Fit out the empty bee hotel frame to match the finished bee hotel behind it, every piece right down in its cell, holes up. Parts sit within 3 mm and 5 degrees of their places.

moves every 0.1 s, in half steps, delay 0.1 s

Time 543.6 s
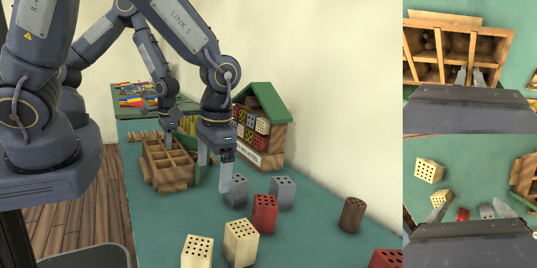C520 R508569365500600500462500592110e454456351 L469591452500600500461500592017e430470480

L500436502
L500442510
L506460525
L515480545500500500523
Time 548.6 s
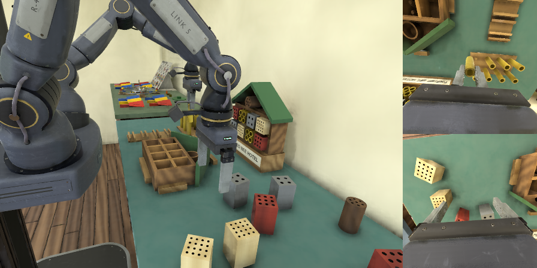C520 R508569365500600500462500592110e454456351 L487563500500600500462500592023e416470501

L465498377
L465500379
L465500379
L465502379
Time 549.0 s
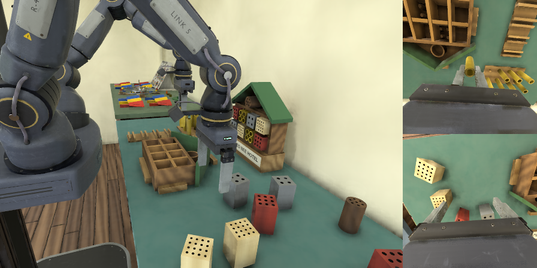C520 R508569365500600500462500592110e454456351 L480561473500600500462500592023e415463491

L466502375e511488457
L467502381e513492456
L469502394e513494456
L474502413e512496461
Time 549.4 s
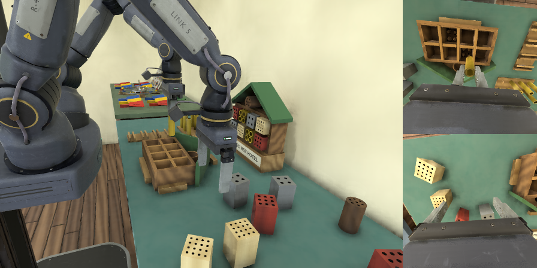C520 R508569365500600500462500592110e454456351 L472561447500600500462500592023e417460481

L480506436
L487514455
L492530474
L494542487
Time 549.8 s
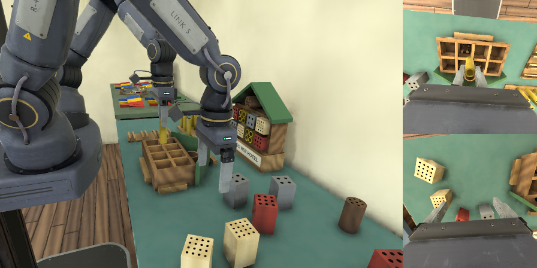C520 R508569365500600500462500592110e454456351 L468562431500600500462500592023e420459474

L497536495
L498524498
L498514500
hold
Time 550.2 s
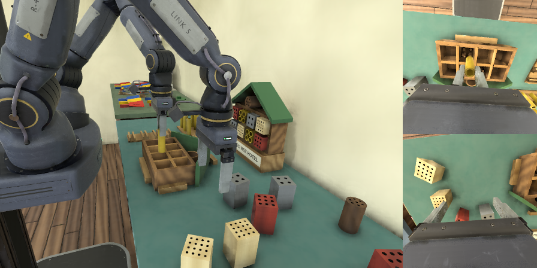C520 R508569365500600500462500592110e454456351 L467570430500600500462500592023e424462471

hold
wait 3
L500502502
hold
hold
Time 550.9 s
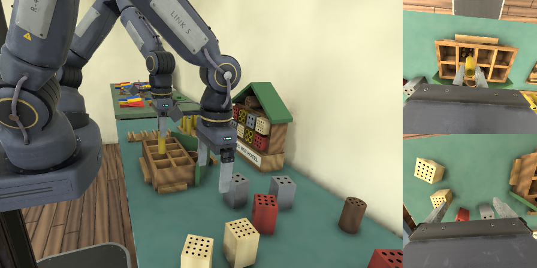C520 R508569365500600500462500592110e454456351 L468570430500600500462500592023e424462471

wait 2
L498504502
L498508502
L498512500
L498514500
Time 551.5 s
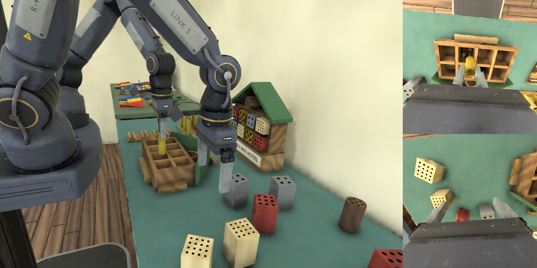C520 R508569365500600500462500592110e454456351 L468571430500600500462500592023e424462471

L498512500
L498510500
hold
hold
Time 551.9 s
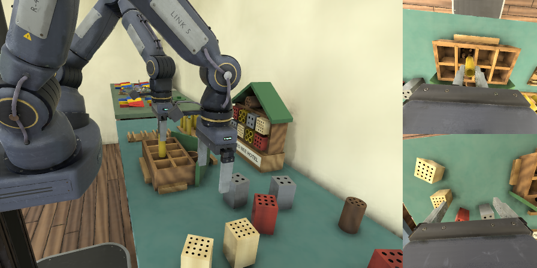C520 R508569365500600500462499592110e454456351 L467574430500600500462500592023e425463471

L498504500
L498512500
L498522502
L500538502
L500550502
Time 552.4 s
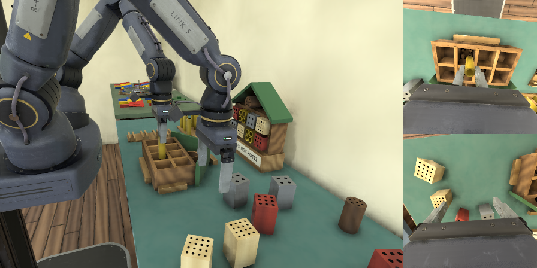C520 R508569365500600500462500592110e454456351 L467576430500600500462500592023e427464470

L500548502
L500538502
L498524502
L498510500500498500514
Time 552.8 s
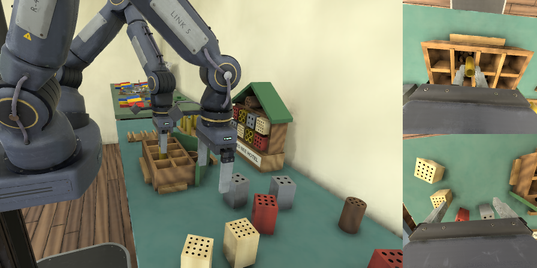C520 R508569365500600500462500592110e454456351 L468586431500600500462500592023e432469468

L498504500500498500506
hold
hold
hold
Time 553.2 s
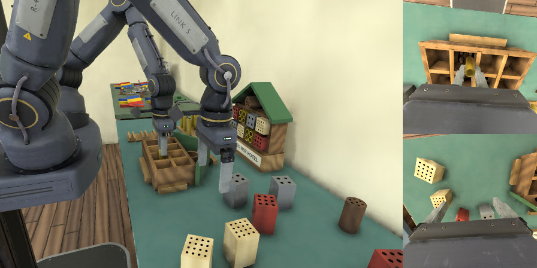C520 R508569365500600500462500592110e454456351 L468587430499600500461500592025e433469467

hold
L498500502
L498490502
L498478500
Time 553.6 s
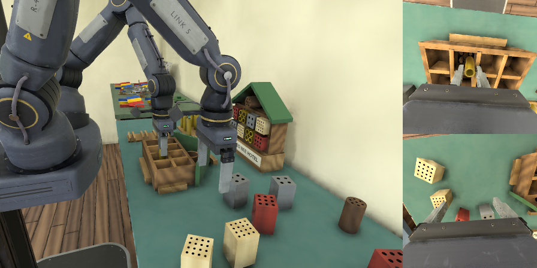C520 R508569365500600500462499592110e454456351 L468587431500600500461500592029e433469467

L498460500
L501448504e472478522
L507458521e477484529
L514474541500500500511e483492532
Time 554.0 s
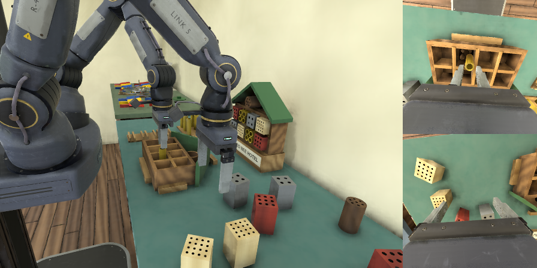C520 R508569365500600500462499592110e454456351 L468578431500600500461500592029e428465470

L526488567e487502542
L533498586e492510549
L540502606e493514556
L546502617e495518558
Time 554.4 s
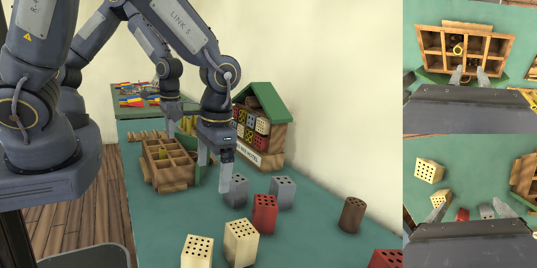C520 R508569365500600500462499592110e453456351 L473575444500600500461500592040e425465479

L546502617e497522554
L546500619
L546500619
L546502619
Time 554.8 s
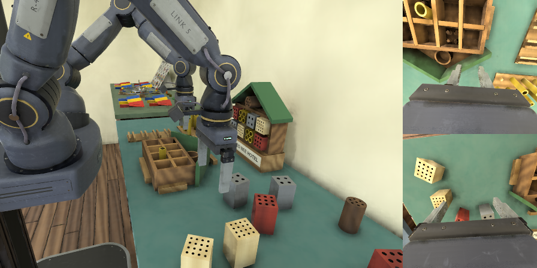C520 R508569365500600500462499592110e454456351 L484575470499600499461500592040e425470491

L546502619
L546502617
L545502613502500498500
L540500602
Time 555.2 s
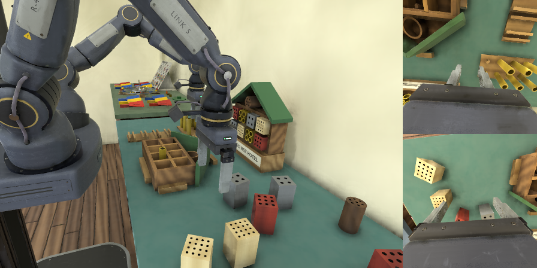C520 R508569365500600500462500592110e454456351 L495575497499600499461500592040e427479500

L531500582
L523502560
L514506539
L508510524
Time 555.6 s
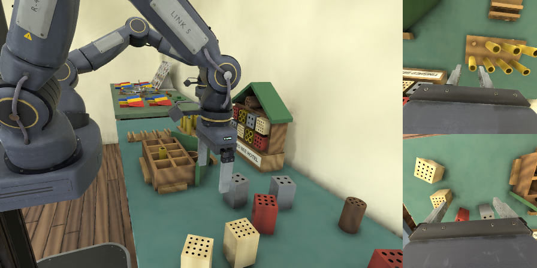C520 R508569365500600500462500592110e454456351 L502575515500600500461500592040e430488505

L504510511
L501504504
hold
hold
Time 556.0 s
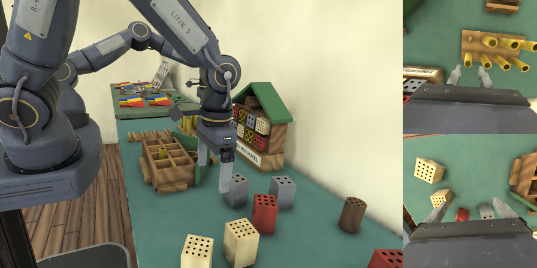C520 R508569365500600500462500592110e454456351 L504576519500600500461500592040e431491505

hold
hold
L499510494
L500522490498500500500
L501538492
